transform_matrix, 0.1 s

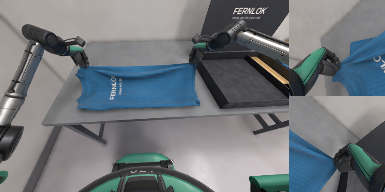R 604 -301 127, 1 0 -100, 100 1 1, 0, tips 16 45 122, 21 58 125, 4 57 125, -12 53 122, -28 55 109. L 595 293 126, 0 1 -100, -100 -2 0, 0, tips 16 -43 122, 22 -58 125, 4 -58 125, -13 -52 122, -28 -55 109. Base. Camera 144 -4 461, 58 -3 -81, -5 -100 1
right matrix: -0.009 1.000 0.008 0.604 1.000 0.009 0.003 -0.301 0.002 0.008 -1.000 0.127; gripper: 0.000; thumb: 0.016 0.045 0.122; index: 0.021 0.058 0.125; middle: 0.004 0.057 0.125; ring: -0.012 0.053 0.122; little: -0.028 0.055 0.109
left matrix: 0.020 -1.000 0.004 0.595 -1.000 -0.020 0.007 0.293 -0.007 -0.004 -1.000 0.126; gripper: 0.000; thumb: 0.016 -0.043 0.122; index: 0.022 -0.058 0.125; middle: 0.004 -0.058 0.125; ring: -0.013 -0.052 0.122; little: -0.028 -0.055 0.109
base: 0.000 0.000 0.000

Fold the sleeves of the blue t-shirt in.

right matrix: -0.016 1.000 0.000 0.586 1.000 0.016 0.002 -0.301 0.002 0.000 -1.000 0.150; thumb: 0.018 0.062 0.114; index: 0.020 0.045 0.120; middle: 0.004 0.051 0.122; ring: -0.012 0.054 0.122
left matrix: 0.020 -1.000 -0.003 0.578 -1.000 -0.020 0.007 0.293 -0.007 0.003 -1.000 0.149; thumb: 0.018 -0.062 0.113; index: 0.020 -0.045 0.120; middle: 0.004 -0.051 0.122; ring: -0.013 -0.053 0.122
